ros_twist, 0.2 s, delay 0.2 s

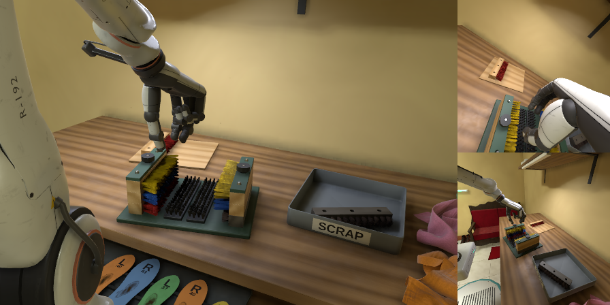R 532 125 171, 4 1 -100, 99 -13 4, 45, tips 21 34 176, 34 99 178, 9 100 177, -14 57 93, -31 55 85. Base. Camera -147 -295 461, 86 35 -38, 39 -92 4

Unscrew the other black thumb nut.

twist: {linear: {x: 0.028, y: -0.112, z: -0.001}, angular: {x: 0.02, y: 0.02, z: -1.36}}
gripper: {position: 0.045}
thumb: {thumb_x: 0.000, thumb_y: 0.000, thumb_z: 0.000}
index: {index_x: 0.000, index_y: 0.000, index_z: 0.000}
middle: {middle_x: 0.000, middle_y: 0.000, middle_z: 0.000}
ring: {ring_x: 0.000, ring_y: 0.000, ring_z: 0.000}
little: {little_x: 0.000, little_y: 0.000, little_z: 0.000}
cmd_vel: {linear: {x: 0.000, y: 0.000}, angular: {z: 0.00}}
